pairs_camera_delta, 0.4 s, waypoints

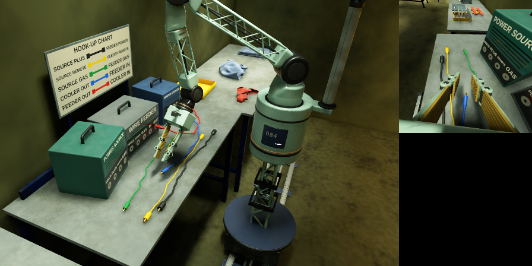R -182 108 1464, -43 90 -9, -81 -33 48, 38. Base. Camera 1006, 4 -85 -53

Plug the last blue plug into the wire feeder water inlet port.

position x=+0 y=+0 z=+0 rotation rx=+0.2 ry=+0.1 rz=+0.0 | base forward=-54 left=-1 turn_left=+0.0
